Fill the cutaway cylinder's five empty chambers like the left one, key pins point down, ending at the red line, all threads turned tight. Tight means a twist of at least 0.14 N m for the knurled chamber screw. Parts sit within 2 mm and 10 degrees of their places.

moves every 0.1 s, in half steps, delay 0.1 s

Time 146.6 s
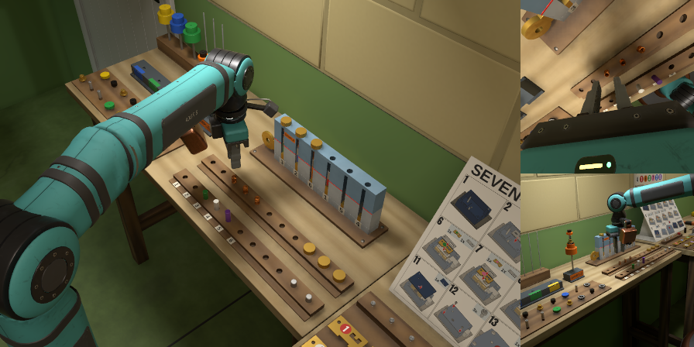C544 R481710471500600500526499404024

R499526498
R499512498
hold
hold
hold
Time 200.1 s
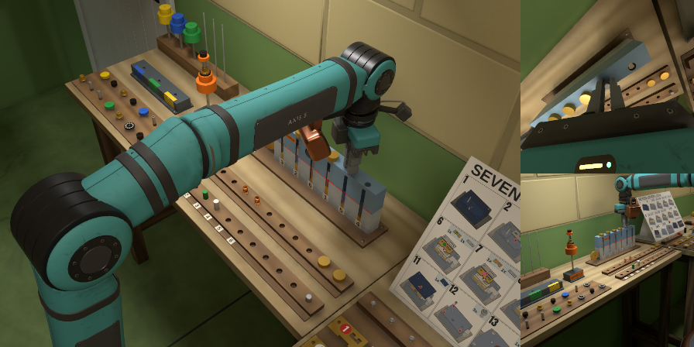C544 R543692448500600500526500403011

R499498498
hold
hold
R498498499
R498498499500498500513
hold
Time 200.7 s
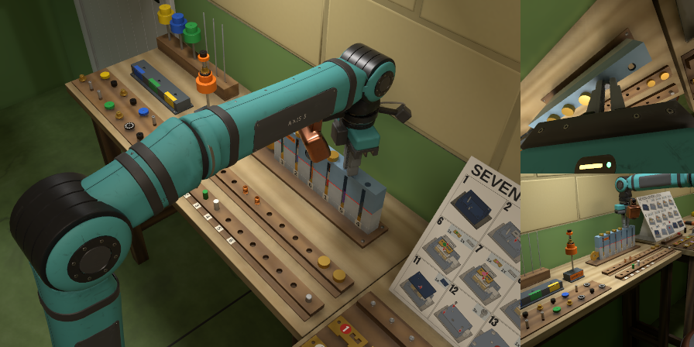C544 R543692448499600500526500404024

hold
hold
R494488500
R487474503
R462466508
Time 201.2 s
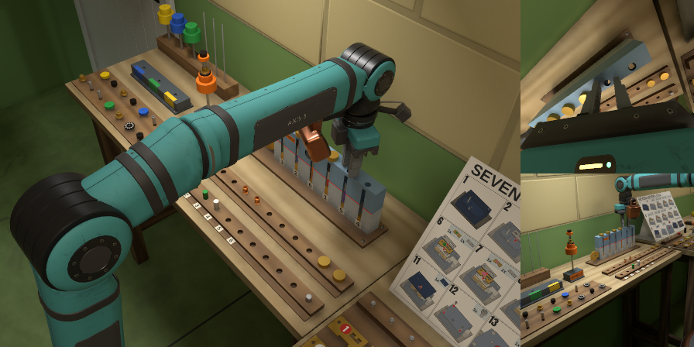C544 R541690449499600500527500404024

R429472518
R397484526
R377492531
R371498531
R369500532
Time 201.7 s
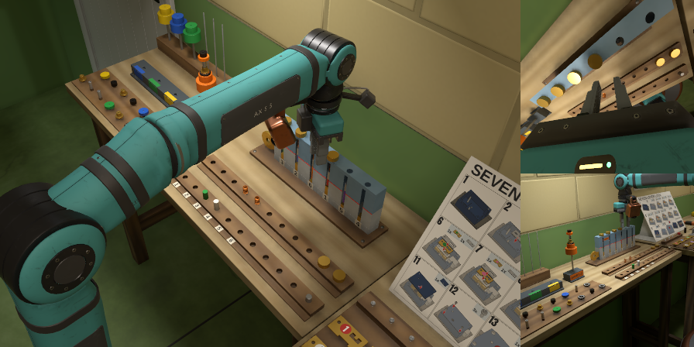C544 R517687455500600500527500404024

R371510531
R375526532
R389552527
R406578524
R431596516
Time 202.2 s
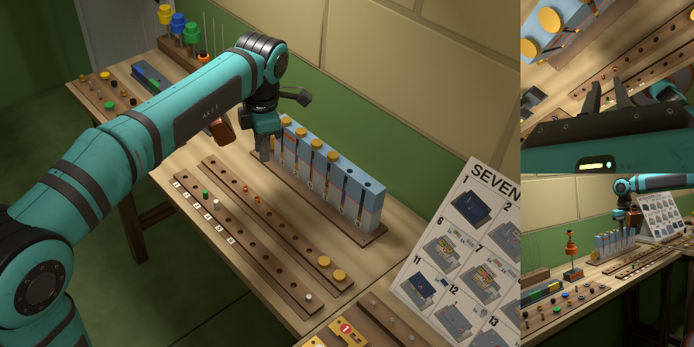C544 R492698462500600499527499404024

R456600509
R476588504
R490566499
R496542499
R499522498
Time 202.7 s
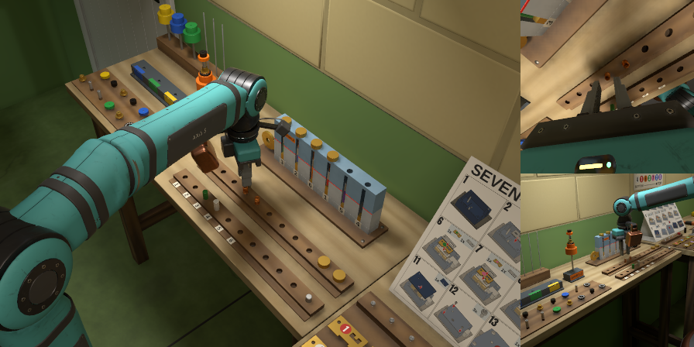C544 R488714463500600500527500404024

R501508498
hold
hold
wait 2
R500512500
R500524500
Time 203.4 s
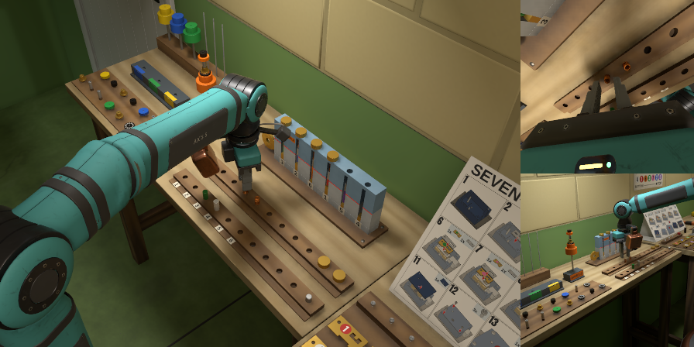C544 R488716463500600500527500404024

R499526498
R499518498
hold
hold
hold
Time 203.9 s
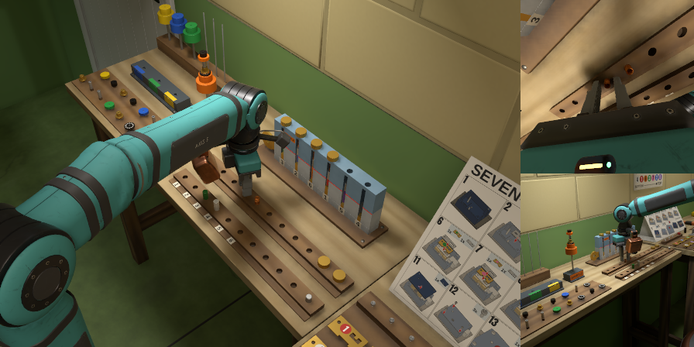C544 R488720463499600500527500404024

R499498498500502500484
hold
hold
hold
R501488498
R501470498500500500497
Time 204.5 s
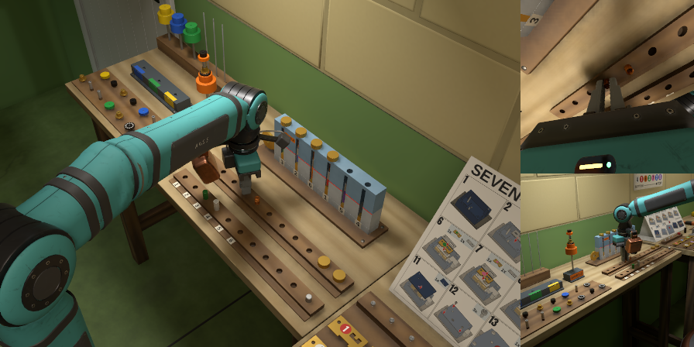C544 R488720463499600500526500403011

R502442499502500501497
R505414497502500499497
R514394493500500500497
R527384491500500500497
R549388486500500500497
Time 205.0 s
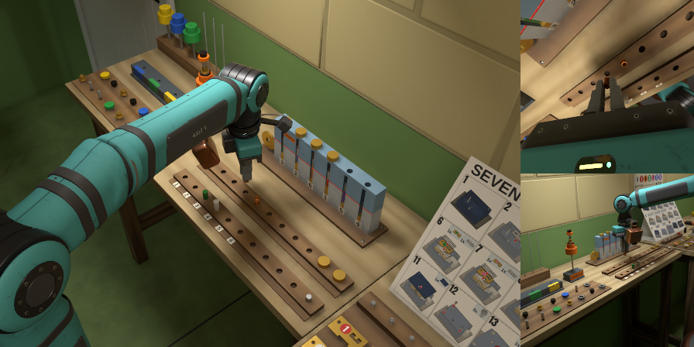C544 R490704462500600500526500403011

R572400480500498500497
R592420473500500500497
R609442472498500499497
R619462468499500498497
R623480467499500498497
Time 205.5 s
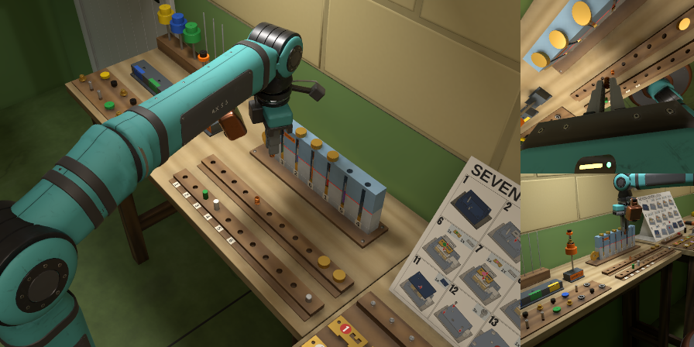C544 R508684457499600500526501403011

R623492465501500498497
R623498465500500500497
R614502469500500500497
R597508472499500498497
R568514479499500498497
